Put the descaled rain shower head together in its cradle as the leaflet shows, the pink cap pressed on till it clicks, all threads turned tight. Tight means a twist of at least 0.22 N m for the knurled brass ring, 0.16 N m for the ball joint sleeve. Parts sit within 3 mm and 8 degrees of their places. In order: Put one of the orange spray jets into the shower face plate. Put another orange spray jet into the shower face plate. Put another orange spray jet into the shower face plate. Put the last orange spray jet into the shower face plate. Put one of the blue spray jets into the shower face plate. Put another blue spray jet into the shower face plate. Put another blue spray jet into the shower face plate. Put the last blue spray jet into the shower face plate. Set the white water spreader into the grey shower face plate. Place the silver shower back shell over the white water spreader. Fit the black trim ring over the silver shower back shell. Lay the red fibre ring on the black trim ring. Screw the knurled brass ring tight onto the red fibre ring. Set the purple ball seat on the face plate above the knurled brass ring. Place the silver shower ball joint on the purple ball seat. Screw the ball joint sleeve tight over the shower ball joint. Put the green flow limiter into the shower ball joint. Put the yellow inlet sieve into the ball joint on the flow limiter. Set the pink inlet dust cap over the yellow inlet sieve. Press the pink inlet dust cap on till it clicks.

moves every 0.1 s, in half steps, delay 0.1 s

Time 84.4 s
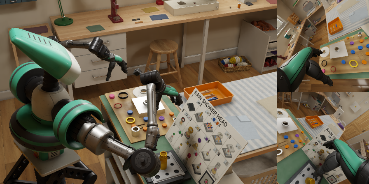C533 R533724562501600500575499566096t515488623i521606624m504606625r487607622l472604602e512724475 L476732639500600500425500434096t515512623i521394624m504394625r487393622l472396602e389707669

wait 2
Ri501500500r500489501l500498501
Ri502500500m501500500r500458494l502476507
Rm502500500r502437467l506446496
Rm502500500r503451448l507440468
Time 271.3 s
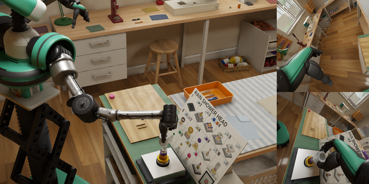C533 R532743534500600500507500600035t516521625i524571626m507572625r490543556l478542551e454703527 L421695719500600500440500420096t515512623i521394624m504394625r487393622l472396602e335688723

hold
hold
hold
R500510502
R502524502
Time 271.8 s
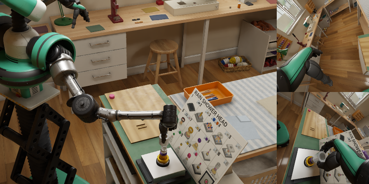C533 R532743534500600500507500600035t516521625i524571626m507572625r490543556l478542551e454703527 L421694719500600500440500420096t515512623i521394624m504394625r487393622l472396602e335688723

R502538500
R500544500
R500540500e498506502
R500530500e498500500
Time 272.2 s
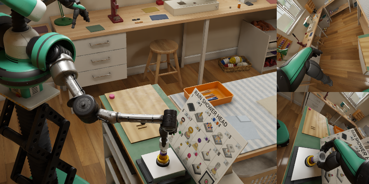C533 R532751534500600500507500600035t516521625i524571626m507572625r490543556l478542551e455705528 L421695719500600500440500420096t515512623i521394624m504394625r487393622l472396602e335688723

R500514500e498500500
hold
R500500500
hold
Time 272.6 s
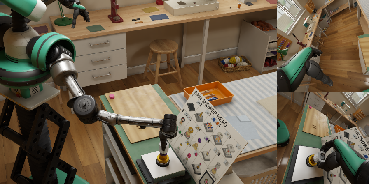C533 R532754534500600500507500600035t516521625i524571626m507572625r490543556l478542551e455705528 L421695719500600500440500420096t515512623i521394624m504394625r487393622l472396602e335688723

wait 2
R500500500
R498506500
R498510500
R500508498
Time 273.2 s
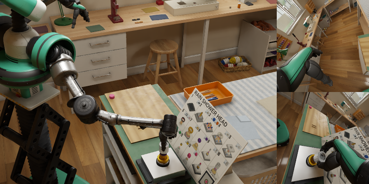C533 R532755534500600500507500600035t516521625i524571626m507572625r490543556l478542551e455705528 L421695719500600500440500420096t515512623i521394624m504394625r487393622l472396602e335688723

hold
R500500500
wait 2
R498498500
R496500500
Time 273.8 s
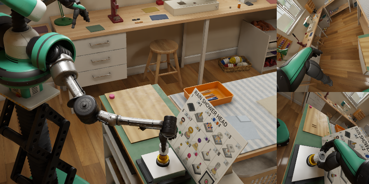C533 R532756534500600500507500600035t516521625i524571626m507572625r490543556l478542551e455705528 L421695719500600500440500420096t515512623i521394624m504394625r487393622l472396602e335688723

R496508500
R498516500
R500520500
R500520500
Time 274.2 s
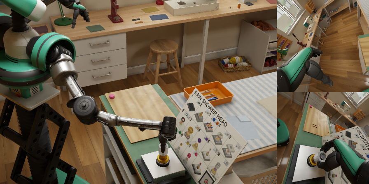C533 R532758534500600500507500600035t516521625i524571626m507572625r490543556l478542551e454706529 L421694719500600500440500420096t515512623i521394624m504394625r487393622l472396602e335688723

hold
hold
hold
R500510498
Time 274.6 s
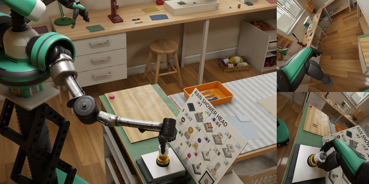C533 R532759534500600500507500600035t515521625i524570625m506571624r490543556l478542551e455706529 L421695719500600500440500420096t515512623i521394624m504394625r487393622l472396602e335688723

hold
R498508498
R498502498
R500498498
R500494498
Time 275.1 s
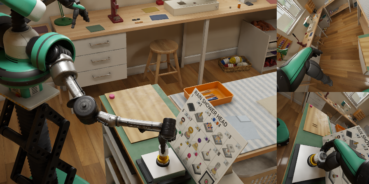C533 R532758534500600500507500600035t516521625i524570625m506572625r490543556l478542551e454706529 L421695719500600500440500420096t515512623i521394624m504394625r487393622l472396602e335688723

R500492500
R498494500
hold
hold
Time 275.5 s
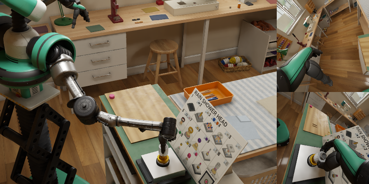C533 R532758534500600500507500600035t516521625i524570626m507572625r490543556l478542551e454706529 L421694719500600500440500420096t515512623i521394624m504394625r487393622l472396602e335688723

hold
R500500502496500500500
R502500502494500502500
R500504502
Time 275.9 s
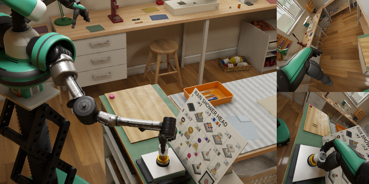C533 R532758534499600498507502600035t516521625i524570626m507572625r490543556l478542551e454706528 L421694719500600500440500420096t515512623i521394624m504394625r487393622l472396602e335688723

R500508500
R500512500
R500510500
R500506500
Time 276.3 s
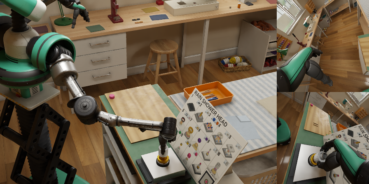C533 R532760534499600498507502600035t516521625i524570626m507572625r490543556l478542551e455706529 L421694719500600500440500420096t515512623i521394624m504394625r487393622l472396602e335688723

hold
hold
R498500498502500498500t500515497m499493499
R498500498504504498500
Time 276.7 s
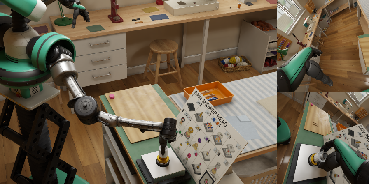C533 R532760534499600498507502600035t515521625i524570626m506572625r490543556l478542551e455706529 L421695719500600500440500420096t515512623i521394624m504394625r487393622l472396602e335688723

R498500498504526498500t500513497
R500500500502554500500m500493498
R500502500500582500500i499494498m500494498e417536478
R500502500498600500500t501512498
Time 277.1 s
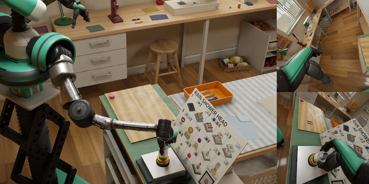C533 R532760534500600500539500592035t515521624i524570625m506572625r490543556l478542551e445712527 L421695719500600500440500420096t515512623i521394624m504394625r487393622l472396602e335688723

R500500500498610500500
R502500500500614500500
R502500500500614500500
R502500500498614500500
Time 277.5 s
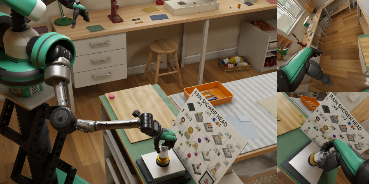C533 R532760534499600500592501539035t515522624i524571625m506572625r490543556l478542551e428717525 L421695719500600500440500420096t515512623i521394624m504394625r487393622l472396602e335688723

R502502502498614500500e472534519
R502500500498614500500
R502500500498614500500
R502500498498614500500
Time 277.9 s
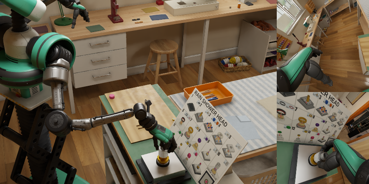C533 R532760534500600500593501463035t514522624i524571625m506572625r490543556l478542551e426724530 L421695719500600500440500420096t515512623i521394624m504394625r487393622l472396602e335688723

R502500498498614500500
R500500498498612500500
R500498498498598502500
R500500498498576502500t502509498i499495499m500495499
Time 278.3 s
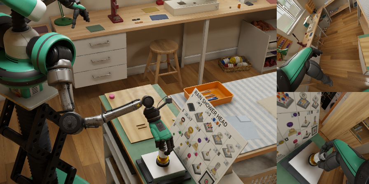C533 R533760534501600501543500410035t515522625i524571625m506572625r490543556l478542551e439730540 L421695719500600500440500420096t515512623i521394624m504394625r487393622l472396602e335688723

R500500498498544502500t500503500i500498500m500498500e538496519
Rt500499500i500501500m500501500
Rt500499500i500502500m500501500
Rt500499500i500502500m500502500
